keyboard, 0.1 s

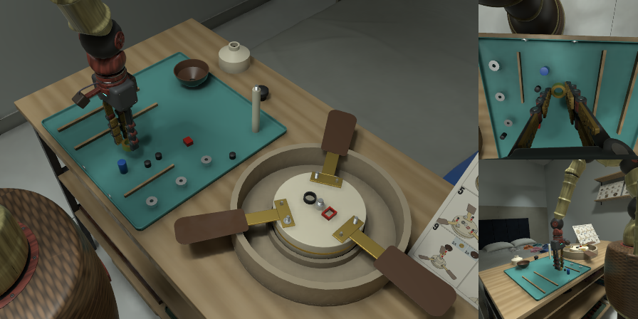R -274 806 799, 0 100 -1, -72 1 69, 31. Base. Camera 868, -1 74 67, 100 1 0

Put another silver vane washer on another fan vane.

> f7 x31
